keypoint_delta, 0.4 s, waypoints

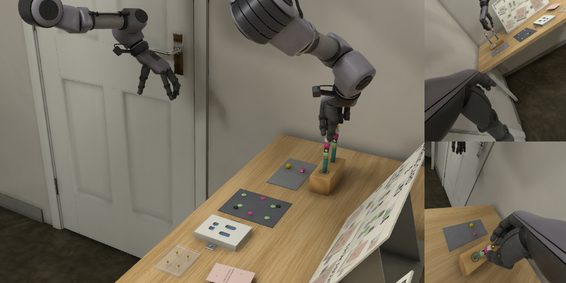R 303 538 1198, 1 100 -1, -4 1 100, 19, tips 15 30 124, 22 64 125, 5 64 125, -11 40 66, -27 37 59. L -177 563 1566, 0 100 0, -94 0 35, 96, tips 15 12 123, 26 -105 124, 5 -106 125, -16 -106 122, -40 -102 103. Base. Camera 699, 0 42 91, 100 -1 0

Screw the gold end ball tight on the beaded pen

R503499499528500518467500485t500500500i500500500m500500500r500500500l500500500 L500500500 B500500500
